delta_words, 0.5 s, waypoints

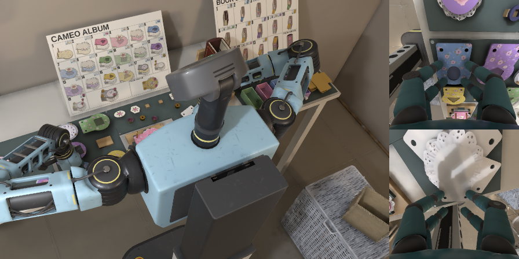R 168 1168 855, 2 99 -10, 99 0 16, 37, tips 19 -25 132, 19 29 132, -19 20 131, -19 -20 131. L -242 1175 664, 18 98 10, -47 0 88, 37, tips 19 26 132, 19 -27 132, -19 -21 131, -19 21 131. Base. Camera 1204, 10 80 59, 99 -12 0

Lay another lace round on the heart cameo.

R left 11 up 14 near 3 cw 4 close 15t500509497i500483495m500491497r500509497 L right 5 up 15 away 5 tipaway 0 close 15t500490496i500516494m500508496r500492497 B500500500
